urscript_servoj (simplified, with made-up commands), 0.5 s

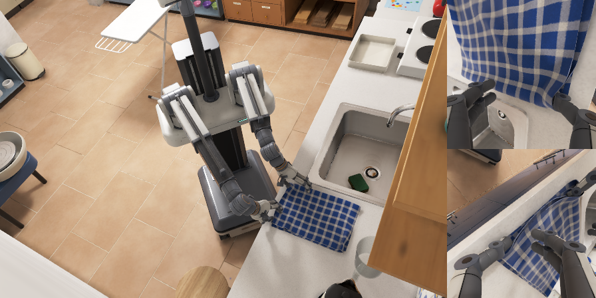R joints -10 85 207 34 -83 -100, 652 74 939, -6 55 -84, -27 80 54, 29, tips 0 -24 145, 12 23 147, -12 23 147. L joints -5 86 26 -25 -67 56, 581 219 955, 36 36 -86, -61 -61 -51, 81, tips 0 50 146, 12 -48 147, -12 -48 147. Torso joints 689. Camera 1329 -107 2336, -62 4 -78, 28 94 -17
right: servoj([-0.1769, 1.4835, 0.207, 0.5851, -1.4570, -1.7478])
right: rq_move(196)
right: set_thumb([0.000, -0.024, 0.145])
right: set_index([0.012, 0.023, 0.147])
right: set_middle([-0.012, 0.023, 0.147])
left: servoj([-0.0874, 1.4976, 0.026, -0.4370, -1.1727, 0.9749])
left: rq_move(92)
left: set_thumb([0.000, 0.050, 0.146])
left: set_index([0.012, -0.048, 0.147])
left: set_middle([-0.012, -0.048, 0.147])
set_torso([0.689])

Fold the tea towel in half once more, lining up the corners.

right: servoj([-0.1763, 1.4800, 0.208, 0.5861, -1.4555, -1.7496])
right: rq_move(182)
right: set_thumb([0.000, -0.030, 0.147])
right: set_middle([-0.012, 0.022, 0.147])
left: servoj([-0.0781, 1.4925, 0.022, -0.4350, -1.1642, 0.9681])
left: set_thumb([0.000, 0.049, 0.146])
